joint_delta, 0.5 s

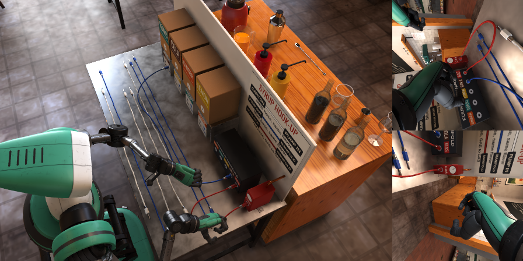R joints 33 43 -4 134 18 -100 -20, 500 -345 1013, 29 -67 -68, 92 40 0, 16, tips 17 25 106, 17 69 108, 6 43 74, -10 40 66, -21 39 59. L joints 59 19 -57 116 17 -75 -20, 538 -53 944, 73 21 -65, -28 96 0, 15, tips 17 -25 106, 17 -68 107, 7 -43 74, -10 -41 66, -21 -39 60. Torso joints 203. Base. Camera 285 -601 2192, 23 51 -83, 91 -42 0

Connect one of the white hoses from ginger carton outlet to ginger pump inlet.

R501500499501499499500501t500500500i500500500m500500500r500500499l501500500 L500501500501500500500501t500500500i500500500m500500500r500500500l500500499 B452607499
